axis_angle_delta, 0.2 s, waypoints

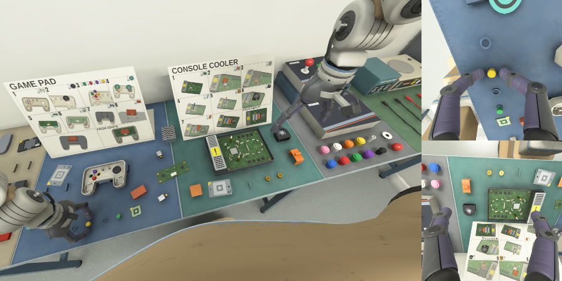R 307 -325 270, 0 0 -100, 0 100 0, 126, tips 0 -74 146, 0 74 147. L 257 355 17, 0 0 -100, 99 -14 0, 24, tips 0 21 146, 0 -20 147. Base. Camera 84 -17 627, 53 -14 -84, -25 -97 0

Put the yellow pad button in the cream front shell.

right position: 0.0 0.0 0.0; rotation: 0.10 -0.99 0.04 0.1
left rotation: -0.29 0.22 -0.93 0.6; gripper: 2.2; thumb: 0.0 -0.2 0.0; index: 0.0 0.2 0.0
base: 0.0 -0.1 0.0
